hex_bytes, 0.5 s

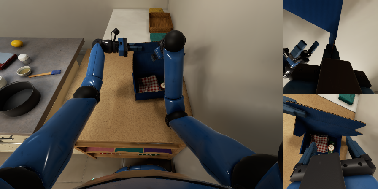R 104 415 563, -4 73 68, 86 -32 40, 92. L -12 431 642, 98 14 16, -13 -20 97, 6. Base. Head -3 54. Camera 752, 0 81 58, 100 0 0

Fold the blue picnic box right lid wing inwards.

68D94C8717C6801C42064800800800800800800FF4800800800800800
